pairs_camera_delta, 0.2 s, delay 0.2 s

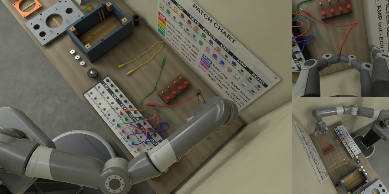R 239 80 1054, 1 12 99, 92 -39 4, 0, tips 0 -12 159, 30 95 176, 0 6 162, -30 95 177. Base. Camera 1184, -2 -32 -95

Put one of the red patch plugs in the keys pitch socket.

position x=-3 y=-2 z=+50 rotation rx=+0.2 ry=-0.3 rz=-3.1 thumb thumb_x=+0 thumb_y=+13 thumb_z=-9 index index_x=+0 index_y=+0 index_z=+0 middle middle_x=+0 middle_y=-22 middle_z=-16 ring ring_x=+0 ring_y=+0 ring_z=+0 | base forward=+0 left=+0 turn_left=+0.0
